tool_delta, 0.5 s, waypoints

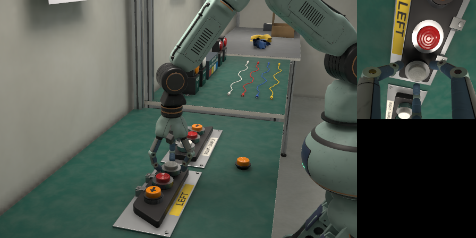R -12 511 1023, 1 100 0, -85 0 53, 62, tips 0 -39 146, 34 20 147, -34 20 146. Base. Camera 1368, 1 34 94, 100 -1 0

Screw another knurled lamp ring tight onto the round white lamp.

R500500512499500448501t500501500i500500500m500500500 B499500500
